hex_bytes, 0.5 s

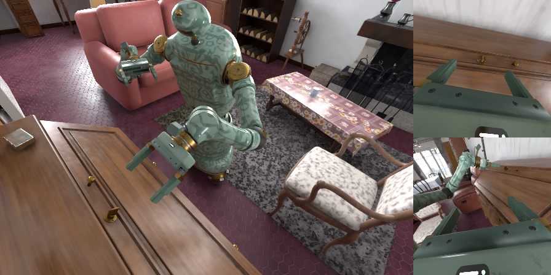R -249 409 742, 45 14 -88, -89 2 -45, 110. L -128 407 255, -67 38 -64, -67 4 74, 110. Camera 1406, 4 70 71, 100 -6 0

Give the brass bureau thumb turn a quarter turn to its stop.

80080080280180080000082280571F8138017FD006
